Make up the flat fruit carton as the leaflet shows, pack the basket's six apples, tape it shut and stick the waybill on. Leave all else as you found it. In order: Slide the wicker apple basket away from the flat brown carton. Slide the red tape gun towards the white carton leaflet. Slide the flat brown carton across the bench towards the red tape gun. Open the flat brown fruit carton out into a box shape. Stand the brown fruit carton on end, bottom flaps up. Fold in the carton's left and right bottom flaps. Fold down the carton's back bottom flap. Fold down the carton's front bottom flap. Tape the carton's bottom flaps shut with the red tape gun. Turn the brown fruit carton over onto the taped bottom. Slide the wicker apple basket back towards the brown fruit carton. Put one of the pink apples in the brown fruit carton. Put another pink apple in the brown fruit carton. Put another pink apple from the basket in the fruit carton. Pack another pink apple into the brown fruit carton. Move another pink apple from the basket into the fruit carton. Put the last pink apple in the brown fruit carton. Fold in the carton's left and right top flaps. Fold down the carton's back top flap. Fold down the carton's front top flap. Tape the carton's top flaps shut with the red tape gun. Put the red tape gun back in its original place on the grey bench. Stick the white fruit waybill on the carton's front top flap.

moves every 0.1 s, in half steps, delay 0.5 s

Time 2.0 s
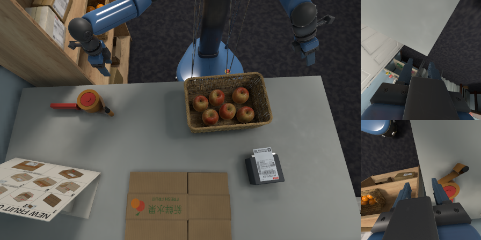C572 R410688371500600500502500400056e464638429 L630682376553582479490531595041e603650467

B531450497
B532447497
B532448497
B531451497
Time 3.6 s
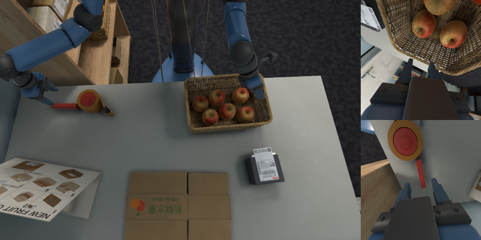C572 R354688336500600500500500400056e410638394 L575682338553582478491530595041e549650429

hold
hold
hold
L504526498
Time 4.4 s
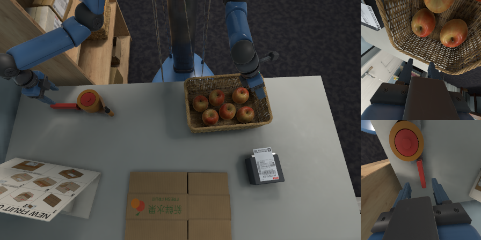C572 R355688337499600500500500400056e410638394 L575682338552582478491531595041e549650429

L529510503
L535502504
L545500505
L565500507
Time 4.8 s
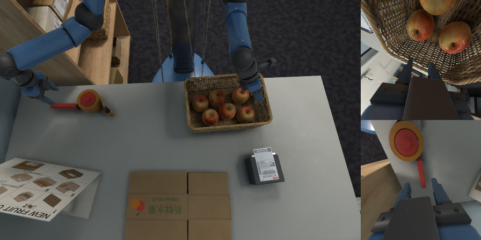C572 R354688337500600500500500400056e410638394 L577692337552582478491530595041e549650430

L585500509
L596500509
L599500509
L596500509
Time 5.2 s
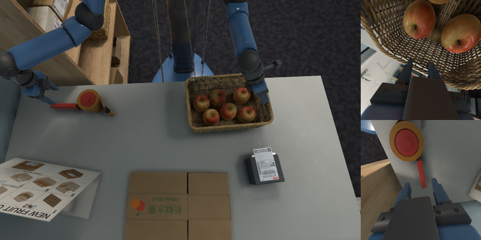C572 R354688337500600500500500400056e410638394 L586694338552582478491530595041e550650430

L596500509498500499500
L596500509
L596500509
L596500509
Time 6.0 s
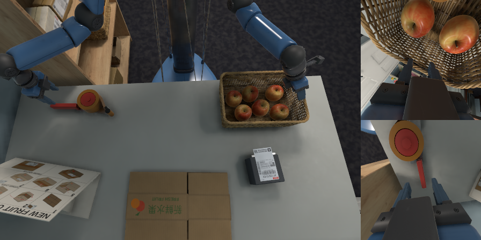C572 R354688337500600500500500400056e410638394 L624694342552582478491531595042e553650425

L548498505
L511486502
L479470497
L474450497
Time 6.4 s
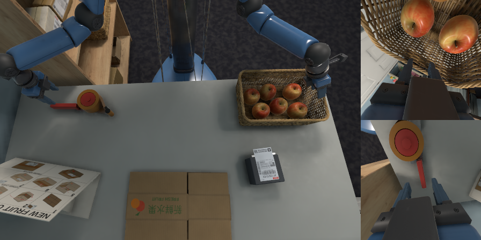C572 R355688337500600500500500400056e410638394 L647694344552582478491531595042e563648416

L487438499
L496458500
hold
hold
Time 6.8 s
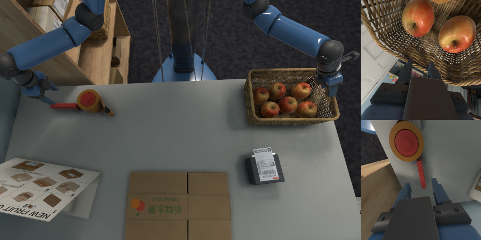C572 R355688337499600500500500400056e410638394 L652692345552582478491531595041e566647415

hold
hold
R498528499
R498558499
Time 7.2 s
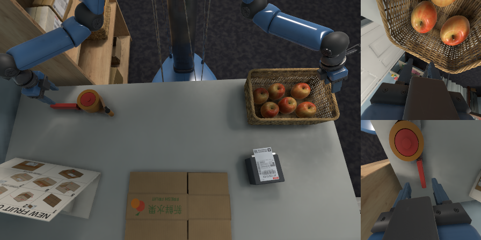C572 R354688337500600500500500400056e410638394 L649682344552582478491531595041e565648415

R500568500 L500498500
R500566500
R498566499
R498564499
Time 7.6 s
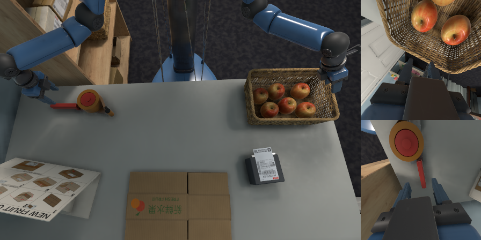C572 R355689337499600500500500400056e410638394 L649683344552582478491531595041e565648415

R500560500
R500556500498498499481
R500546500
R500534500
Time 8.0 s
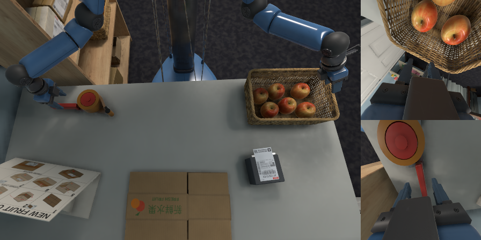C572 R354704336500600500500500400056e410638394 L649682344552582478491531595041e565648415

R500518500
hold
hold
R502498501500500500463
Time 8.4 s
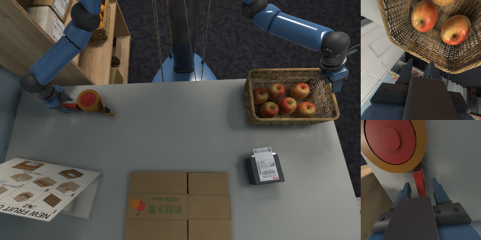C572 R354717336500600500501500400055e408636392 L649682344552582478491531595041e565648415

hold
R500500500
hold
hold
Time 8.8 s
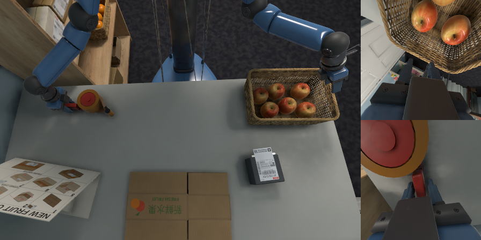C572 R354721336500600500501500400037e406635391 L649682344552582478491531595041e565648415

hold
R499502502500524500500
R497502501502550501500
R500502500500558500500
R502502501500556500500
R503502502500556500500
R504502500499556497500
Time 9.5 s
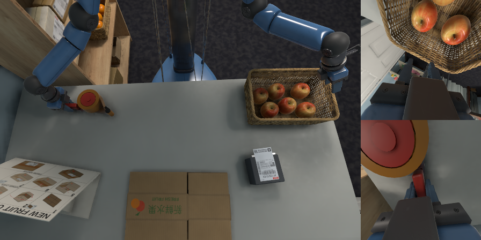C572 R354721336500600500498500400026e407635391 L649682344552582478491531595041e565648415

R502502501499556497500
R502502501500556500500
R502502501500556500500
R503502502498556499500
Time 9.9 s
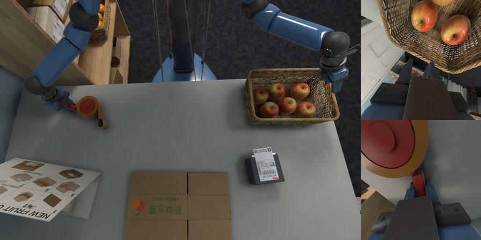C572 R354721337499600500456500410026e407635391 L649682344552582478491531595041e565648415

R502502504498556499500
R502502501498556499500
R502502501498556499500
R502502501498556499500
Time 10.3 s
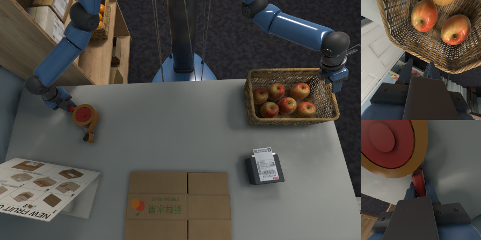C572 R355721337499600500425500434026e407636391 L649682344552582478491531595041e565648415

R502502501498556499500
R502502501498556499500
R501502503498554499500
R502502504500554500500
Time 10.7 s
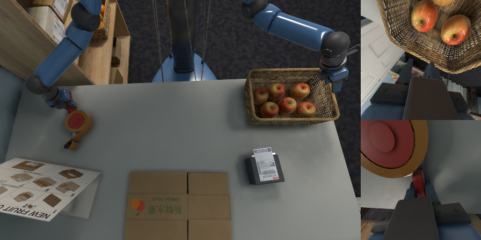C572 R355721337499600500404500472026e408636392 L649682344552582478491531595041e565648415

R502502504500556500500
R502502501498556499500
R502502501498556499500
R502502501498556499500
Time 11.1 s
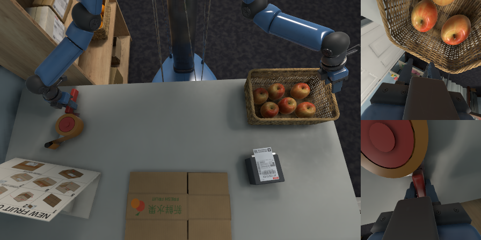C572 R356721337499600500402499521026e408637392 L649682344552582478491531595041e565648415

R501502503498556499500
R502502504500552500530
R502502501500530500500
R500502500497510501500
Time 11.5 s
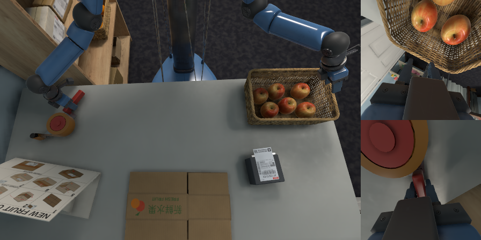C572 R356721338500600500417500556026e409637393 L649682344552582478491531595041e565648415

hold
hold
R500500500500498500500
hold
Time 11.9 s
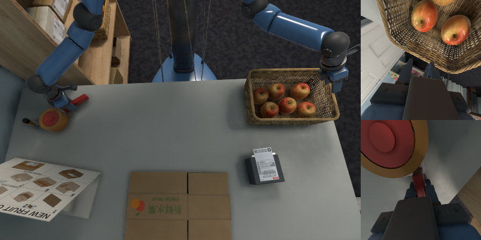C572 R357721338500600501448499585026e409637393 L649682344552582478491531595041e565648415

hold
R500494500
R500472500
R502448501
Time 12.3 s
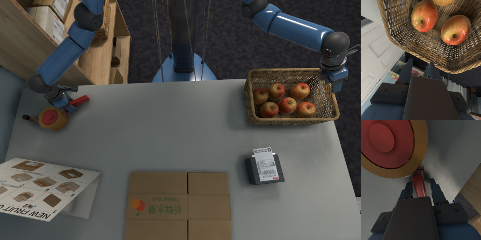C572 R357721338500600500452500588054e409637393 L649682344552582478491531595041e565648415

R502432501
R500430500
R500456500
hold
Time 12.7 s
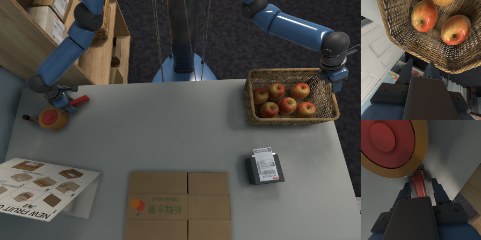C572 R357721338500600500452500587056e409637393 L649682344552582478491531595041e565648415

hold
hold
hold
hold
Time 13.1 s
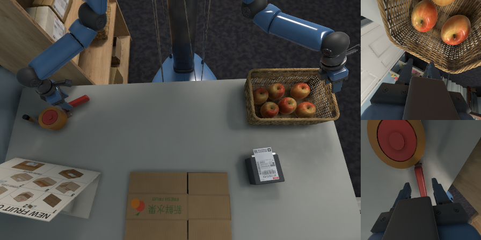C572 R357707338499600500451500587056e412640396 L649682344552582478491531595041e565648415

R542488471494490503538 L444484498492488514540
R585480440487482506500 L387470492483476529540
R600478431486478508500 L368464489480472535540
R600478431486478508500 L368464489482472536540
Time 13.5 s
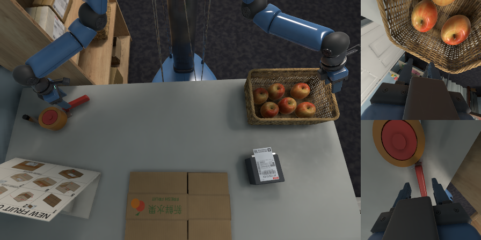C572 R357706338500600500451500587056e412640396 L649682344552582478491531595041e565648415

R601476429484478507500 L365464489481470537536
R600476431483476509500 L366464488478470538500
R600478431483476509500 L366462488477468540500
R600478431483476509500 L365462489478468543500
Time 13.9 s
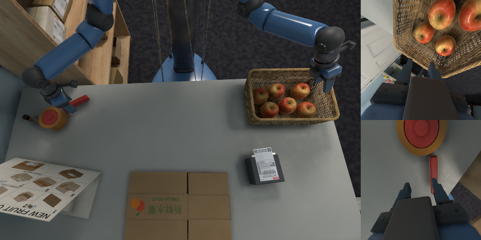C572 R369703330497600494444503583056e418642397 L633678343543587476476537590051e561649417

R598476430483474509500 L366462488478468543500
R599476428483474509500 L367460486478468543500
R601474429483474509500 L366460485479468541500
R601474429483474509500 L365460487479470541500
